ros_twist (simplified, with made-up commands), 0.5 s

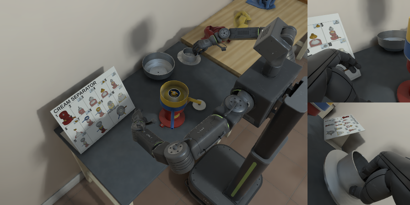R 543 -195 954, 32 33 -89, 38 81 44, 0, tips 14 32 104, 17 42 105, 3 43 103, -10 49 102, -22 58 92. L 443 360 942, 4 -60 -80, -97 17 -17, 64, tips 13 -1 104, 19 -78 105, 5 -78 105, -8 -34 56, -18 -32 50. Base. Camera -141 894 2117, 42 -43 -80, -72 -70 0

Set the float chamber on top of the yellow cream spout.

right_twist: {linear: {x: -0.098, y: 0.146, z: 0.129}, angular: {x: 0.00, y: -0.01, z: 0.28}}
right_gripper: {position: 0.000}
right_thumb: {thumb_x: 0.000, thumb_y: 0.000, thumb_z: 0.000}
right_index: {index_x: 0.000, index_y: 0.000, index_z: 0.000}
right_middle: {middle_x: 0.000, middle_y: 0.000, middle_z: 0.000}
right_ring: {ring_x: 0.000, ring_y: 0.000, ring_z: 0.000}
right_little: {little_x: 0.000, little_y: 0.000, little_z: 0.000}
left_twist: {linear: {x: 0.000, y: 0.000, z: 0.000}, angular: {x: 0.00, y: 0.00, z: 0.00}}
left_gripper: {position: 0.064}
left_thumb: {thumb_x: 0.000, thumb_y: 0.000, thumb_z: 0.000}
left_index: {index_x: 0.000, index_y: 0.000, index_z: 0.000}
left_middle: {middle_x: 0.000, middle_y: 0.000, middle_z: 0.000}
left_ring: {ring_x: 0.000, ring_y: 0.000, ring_z: 0.000}
left_little: {little_x: 0.000, little_y: 0.000, little_z: 0.000}
cmd_vel: {linear: {x: 0.000, y: 0.000}, angular: {z: 0.000}}
